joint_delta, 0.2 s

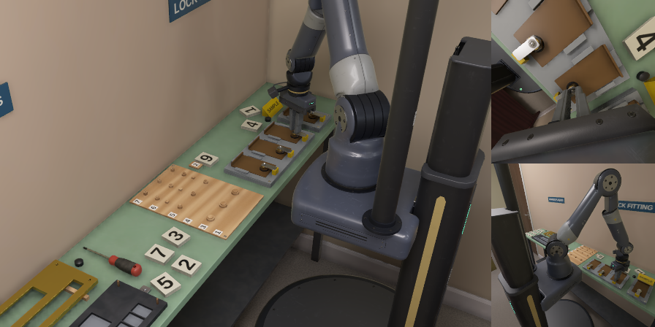R joints 44 43 107 0 30 -112, 326 -253 44, -1 1 -100, 93 -37 -1, 12. Torso joints 473. Base. Camera -260 1253 1008, 37 -74 -57, -89 -46 2

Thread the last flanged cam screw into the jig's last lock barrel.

R499501501498495211500 B500500500
